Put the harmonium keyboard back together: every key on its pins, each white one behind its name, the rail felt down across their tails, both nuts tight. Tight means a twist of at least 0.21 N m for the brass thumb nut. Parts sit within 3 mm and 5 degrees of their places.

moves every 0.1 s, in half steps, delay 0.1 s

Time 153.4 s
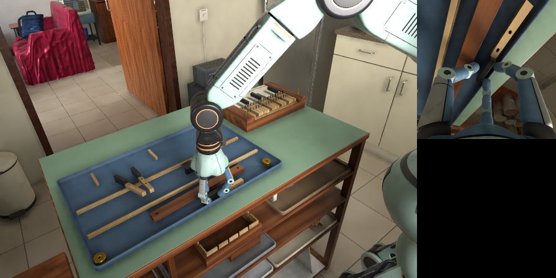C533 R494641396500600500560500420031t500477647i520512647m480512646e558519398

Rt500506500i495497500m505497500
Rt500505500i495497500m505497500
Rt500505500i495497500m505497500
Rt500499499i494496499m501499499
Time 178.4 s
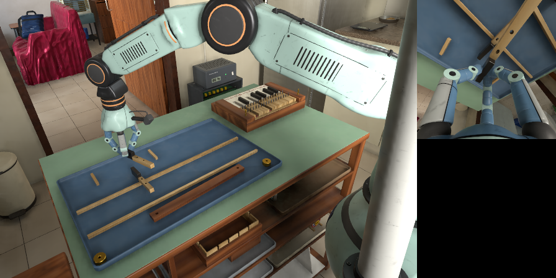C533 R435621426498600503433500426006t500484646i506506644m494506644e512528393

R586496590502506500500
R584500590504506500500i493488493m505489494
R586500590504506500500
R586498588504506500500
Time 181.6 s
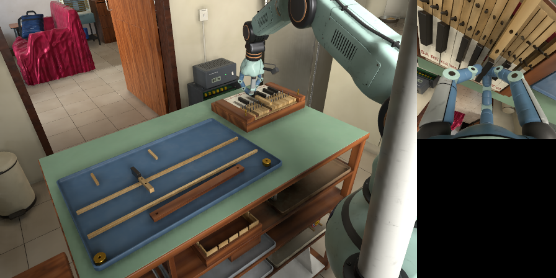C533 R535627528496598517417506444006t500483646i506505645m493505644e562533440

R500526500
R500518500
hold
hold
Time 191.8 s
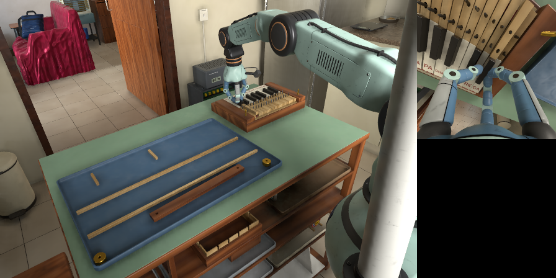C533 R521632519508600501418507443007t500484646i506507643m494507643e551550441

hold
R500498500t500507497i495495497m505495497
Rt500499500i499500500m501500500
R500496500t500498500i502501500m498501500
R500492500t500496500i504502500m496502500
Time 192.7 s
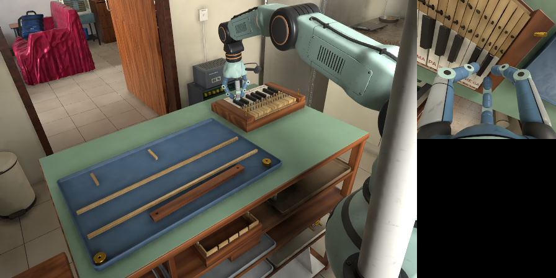C533 R521626517507600502419507441025t500475647i515511645m485511645e552546440

R483472399500466502500i504501501m496501501
R480486382498458502500
R478496376498452500500
R478498374498446502500
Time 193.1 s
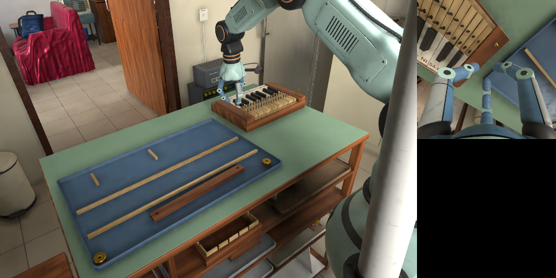C533 R517622499505600503434506425031t500476647i520512646m480512646e551520428

R478500376496442502500
R478500376496440500500
R478500376496438500500
R478500376496438502500
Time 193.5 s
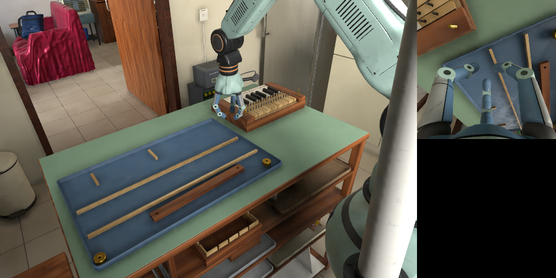C533 R511621468503600505477505403032t500476647i520512646m480512646e549504414

R478502376494438502500
R478502376494440500500
R476500376496442500500
R478502378496446500500
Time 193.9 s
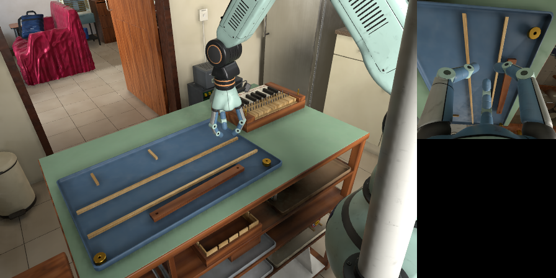C533 R506622442501600503522503403032t500476647i520512646m480512646e548495402

R478512378494450500500
R479522388496458500500
R483536417496468500500
R490548445496478500500
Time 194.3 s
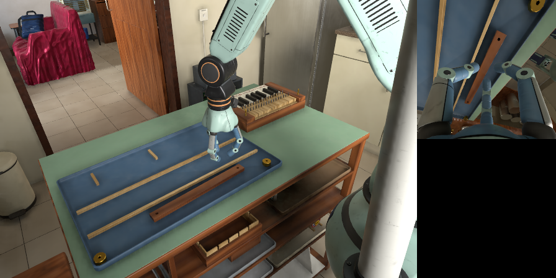C533 R502625417500600501555501416032t500476647i520512646m480512646e545491391

R494546476498488502500
R499534492
R500516500498498500500
hold
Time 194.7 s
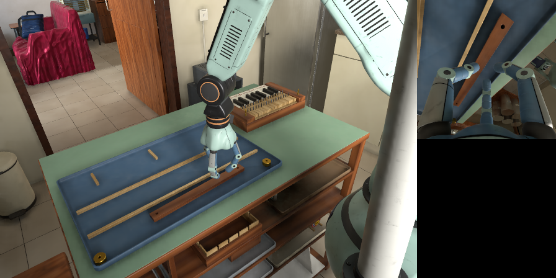C533 R501633412500600500561500421032t500476647i520512646m480512646e539495391

hold
hold
R489502491t500490500i509505500m491505500
R473506480
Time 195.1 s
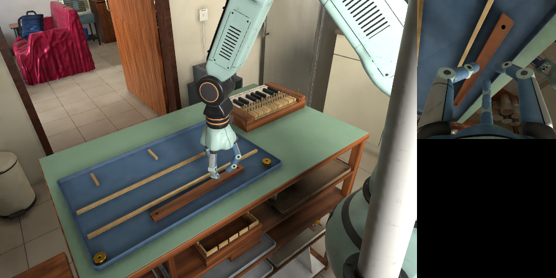C533 R500633412500600500562500421032t500476647i521512646m479512646e539495392

R458510471500502500500
R452512469
R456514469
R466516476
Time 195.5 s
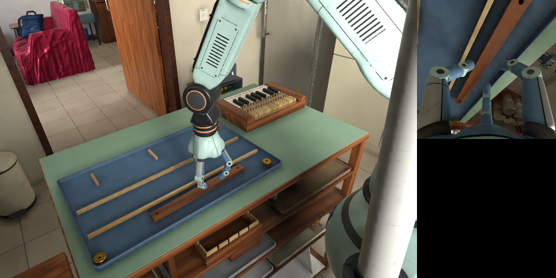C533 R491636406500600500561500421051t500466647i529517646m471517646e534498389

R479520487
R490524495
R498526498
R500524500
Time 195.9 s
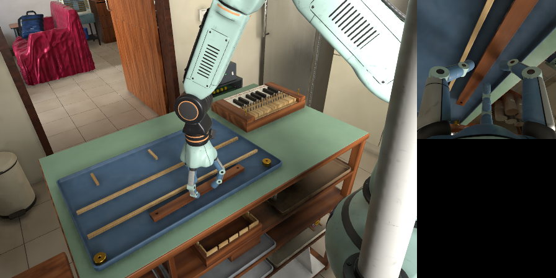C533 R488640403500600500561499421052t500466647i529517646m471517646e529502389

R500520500
R500516500
hold
hold
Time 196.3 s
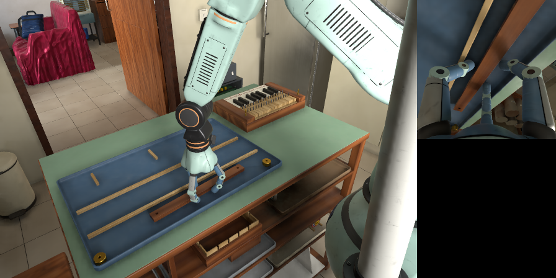C533 R488644403500600500561500421052t500466647i529517646m471517646e527505390

hold
Rt500505500i496497500m504497500
hold
Rt500505500
Rt500505500i496498500m504498500
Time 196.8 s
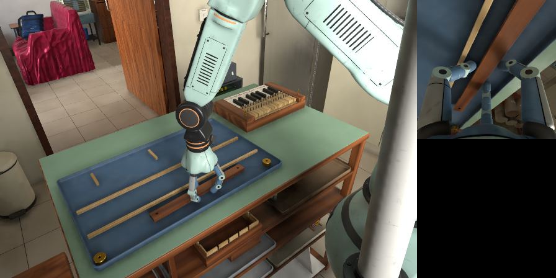C533 R488644403500600500561500421044t500470647i526515646m474515646e526505390

Rt500505500i496498500m504498500
Rt500505500i496498500m504498500
Rt500500499i496498500m504498500
Rt500499500i501500500m504497500
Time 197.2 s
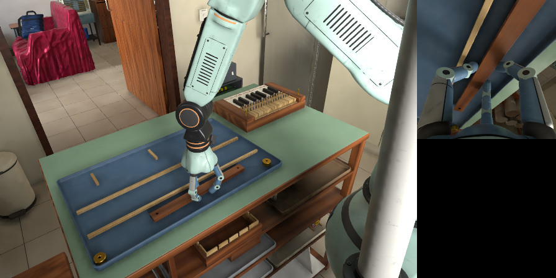C533 R488644403500600500561500421037t500474647i523514647m477514647e526505390

Ri501500500m504497500
Rm504497500
Rm505496500
Rm505496499
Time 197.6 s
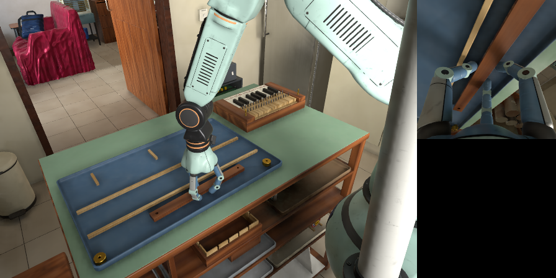C533 R488644403500600500561500421036t500472647i523514647m481512647e527505390

Rm503497499
Rt500508497i493496497m507495496
Rt500514495i485491494m513491493
Rt500518493i481489491m518488489
R500492500t500517493i487490493m514488491
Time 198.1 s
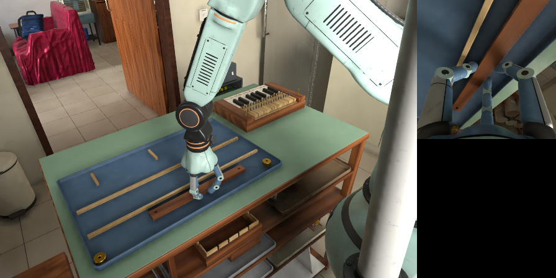C533 R488644403500600500561500421028t500473647i518512645m486511646e526505390

R500476500t500519492i494491496m509486493
R502454502t500518493i499492498m503487496
R506432506i499491499m501486497
R516418525500504500500i499491498m501485496
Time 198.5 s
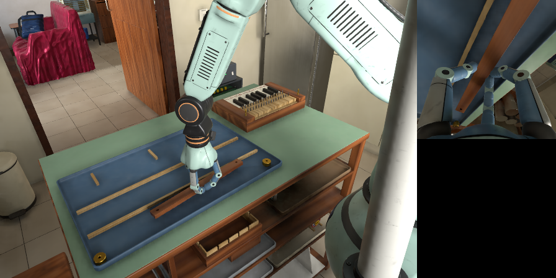C533 R488639403500600500561500421019t500474647i510510642m494510643e529502388

R531412552500512500500
R543428573500526500500t500519492i500490498m501484496
R549456581502542500500
R549480581502552500500i502490498m500484496
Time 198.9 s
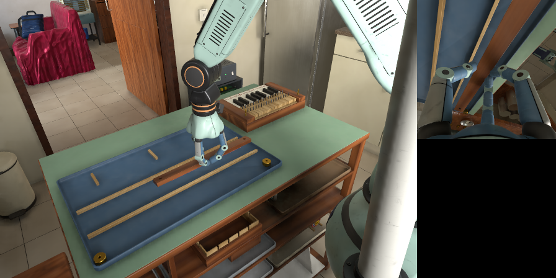C533 R494622413499600500553500415019t500473647i510509643m493509643e542491388

R545494577502556500500
R541500571502556498500
R540500567502556498500t500520491i503490499m499484496
R538500561502556500500
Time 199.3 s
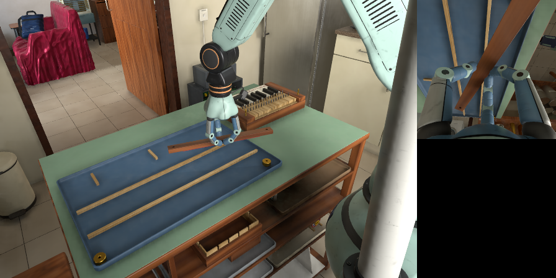C533 R504619430499600501515501401019t500472647i510508643m493509644e549491394

R536500558502556500500
R534500556502556498500i504489499m498485497
R532500556502556498500
R532500556502556498500
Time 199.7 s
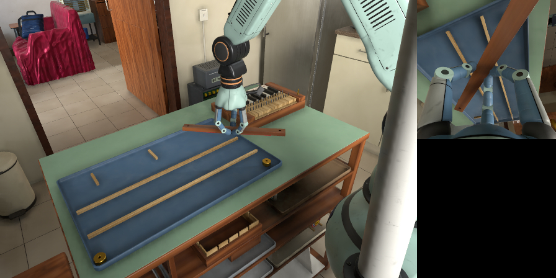C533 R512619442500600502473502404019t500472647i511508643m493508643e552492400

R533500552502556498500
R531498552502556498500
R531500552502556498500
R531500552502558500500
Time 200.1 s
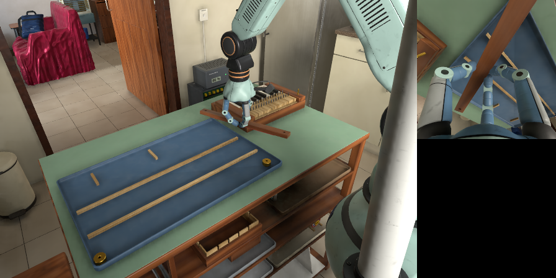C533 R518619453502600502440503420019t500472647i511507643m493508643e554494405

R531500552502556500500
R531500550500556498500
R533500552500556498500
R531498554502556498500
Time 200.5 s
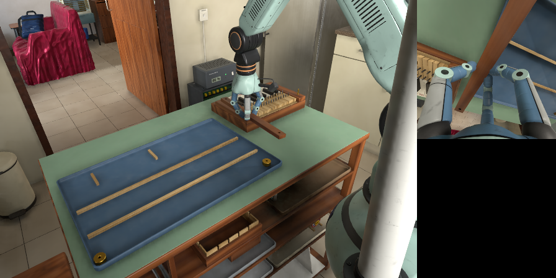C533 R526619465503600502409504458019t500472647i512507643m493508643e556497411

R533500554502556498500
R533500554500556498500
R533500554500556498500
R534500556500556498500
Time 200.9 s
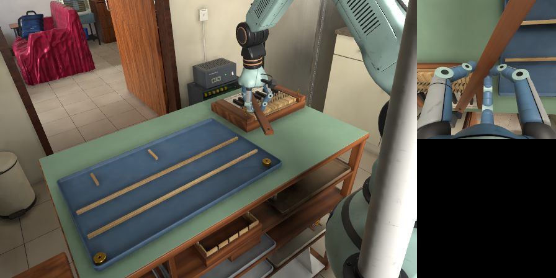C533 R533619477505600500400505499019t500472647i512507643m493508643e559501417

R536500558500556498500
R536500562500556498500
R538500567500556498500
R542500569500556500500
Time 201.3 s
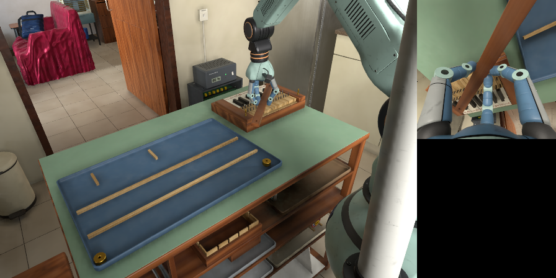C533 R541619490506600497409507540019t500472647i512507643m493508643e562507424

R545500575500556500500
R549504577500552498500
R547510577500544498500
R536514560502532500500
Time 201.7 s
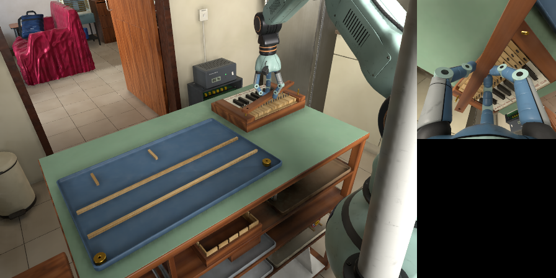C533 R550620505505600494432508573019t500472647i512507643m493508643e567518434

R520522531502514500500
R507518511
R502510502
hold
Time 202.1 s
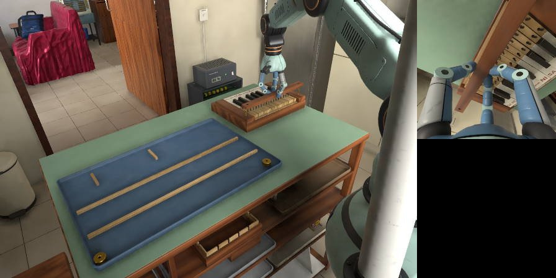C533 R556623514504600494444508582019t500472647i512507643m493508643e570527440

hold
hold
R496500504500506500500
R496502506498510500500
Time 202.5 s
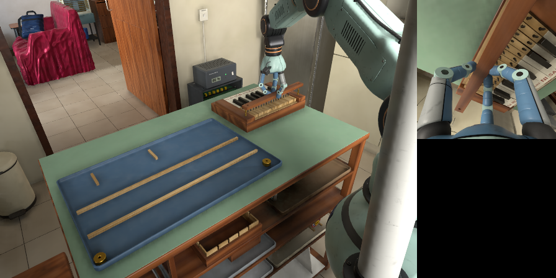C533 R556624514504600494444507582019t500472647i512507643m493508643e570527440

R498506504
R500508502
R500510498
R500512498
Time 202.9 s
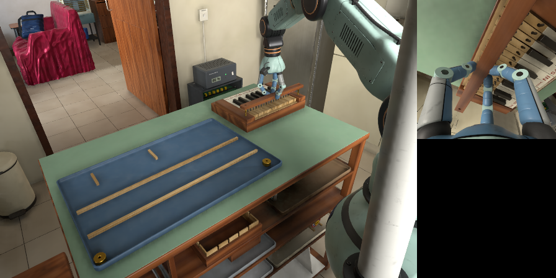C533 R555625515504600493447508585019t500472647i512507643m493508643e569529441

R500514500
R500514502
R500516500
R500518500
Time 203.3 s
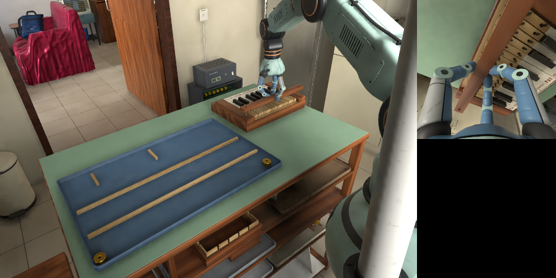C533 R555627515504600493447508585019t500471647i512507643m493507643e569530441

R500518500t500522491i503491499m497487498
hold
hold
hold
R500502500
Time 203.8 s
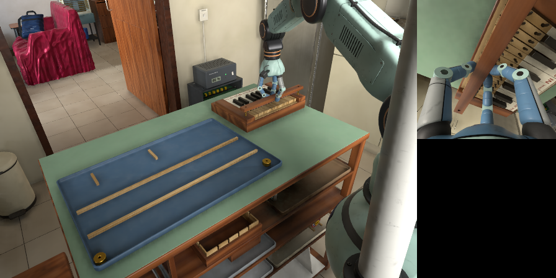C533 R555628515504600493447508585019t500471647i512507643m494507643e569531441

R500490500
R502486502
R504484502502502500500i501490498
hold
